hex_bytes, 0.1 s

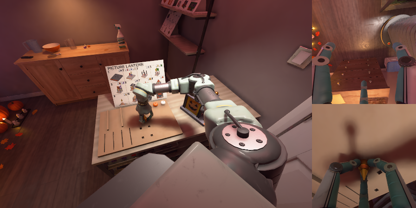R -72 610 454, 0 100 0, 60 0 -80, 20, tips 0 -18 146, 15 9 146, -16 9 146. L -566 370 -188, 0 100 0, 76 0 65, 142, tips 0 82 147, 71 -41 147, -71 -41 147. Base. Head -40 46. Camera 646, 0 72 70, 100 0 0

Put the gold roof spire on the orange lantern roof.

87082D7437FC80279BF5E800800800800800800800800800804800802800800800000800800800800800800800800800800800800800800
